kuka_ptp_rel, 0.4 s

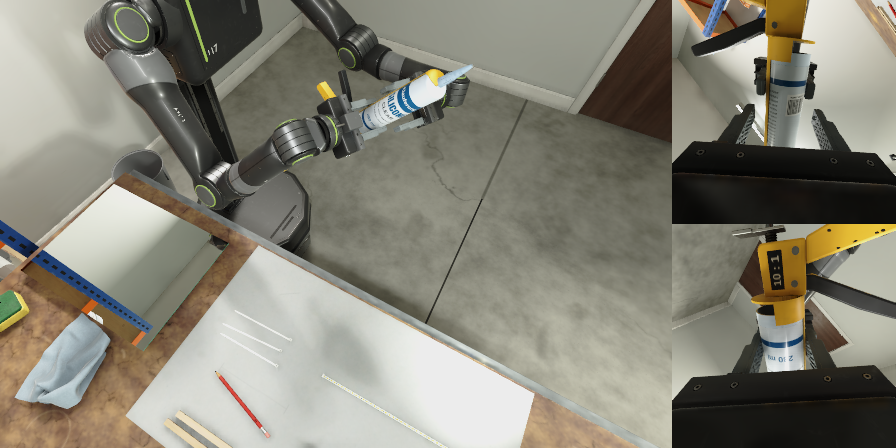R joints 33 14 106 73 -78 5, 581 -64 1071, 35 90 -25, -66 43 61, 50. L joints 57 2 42 113 -98 -42, 611 -38 1085, -35 -90 25, 66 -42 -62, 72. Torso joints 698. Camera 818 -630 1612, -27 46 -85, 87 50 -1

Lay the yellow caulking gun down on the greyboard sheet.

R: PTP_REL {A1 1.36, A2 -0.28, A3 -1.11, A4 -7.00, A5 3.37, A6 -0.22}
R: GRIP(9.8)
L: PTP_REL {A1 -1.25, A2 4.24, A3 -3.29, A4 2.06, A5 1.73, A6 4.13}
L: GRIP(107.8)
